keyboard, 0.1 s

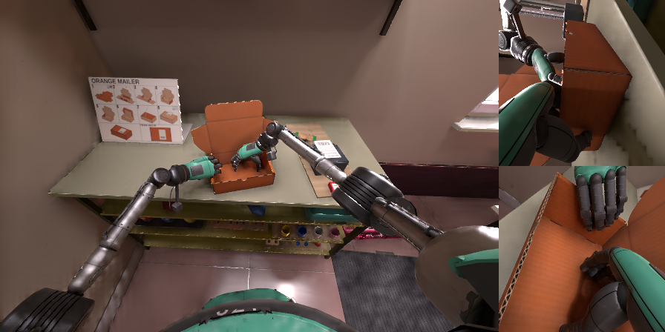R -6 533 483, 0 100 2, -100 -1 7, 82, tips 15 -1 124, 21 96 126, 4 95 124, -12 96 122, -27 96 107. L -148 513 456, 9 69 72, -97 24 -10, 15, tips 14 -36 122, 22 -67 125, 4 -65 126, -12 -63 122, -28 -62 109. Base. Head -7 44. Camera 549, 1 73 69, 100 -1 0

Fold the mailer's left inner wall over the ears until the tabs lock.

L> d1 f1 w1 k4 j2 x13 thumb -1 8 2 index 1 -6 1 middle 0 -6 2 ring 0 -3 1
